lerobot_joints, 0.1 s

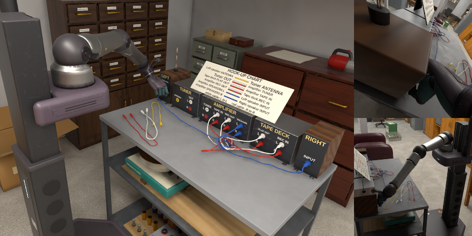R joints -31 95 7 24 131 -76 -34, 689 235 38, 29 -1 -96, 0 -100 1, 1, tips 15 35 105, 18 58 108, 7 46 62, -11 43 56, -22 42 51. Torso joints 820. Base. Camera -348 -902 697, 64 62 -46, 72 -69 6
{"j1.pos": -30.6, "j2.pos": 95.2, "j3.pos": 6.9, "j4.pos": 24.4, "j5.pos": 131.3, "j6.pos": -75.6, "j7.pos": -34.4, "grip.pos": 1, "thumb_x.pos": 15.5, "thumb_y.pos": 35.4, "thumb_z.pos": 105.1, "index_x.pos": 18.4, "index_y.pos": 57.5, "index_z.pos": 107.7, "middle_x.pos": 6.7, "middle_y.pos": 45.7, "middle_z.pos": 62.2, "ring_x.pos": -10.7, "ring_y.pos": 43.4, "ring_z.pos": 55.7, "little_x.pos": -22.1, "little_y.pos": 42.1, "little_z.pos": 50.7, "t1.pos": 819.9, "forward.pos": 0.0, "left.pos": 0.0, "turn_left.pos": 0.0}

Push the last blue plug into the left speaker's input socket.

{"j1.pos": -30.5, "j2.pos": 94.3, "j3.pos": 6.9, "j4.pos": 26.2, "j5.pos": 131.0, "j6.pos": -74.7, "j7.pos": -33.9, "grip.pos": 3, "thumb_x.pos": 15.4, "thumb_y.pos": 33.3, "thumb_z.pos": 105.6, "index_x.pos": 18.4, "index_y.pos": 59.6, "index_z.pos": 107.6, "middle_x.pos": 6.7, "middle_y.pos": 45.7, "middle_z.pos": 62.2, "ring_x.pos": -10.8, "ring_y.pos": 43.6, "ring_z.pos": 55.5, "little_x.pos": -22.1, "little_y.pos": 42.0, "little_z.pos": 51.0, "t1.pos": 819.9, "forward.pos": 0.1, "left.pos": 0.0, "turn_left.pos": 0.0}
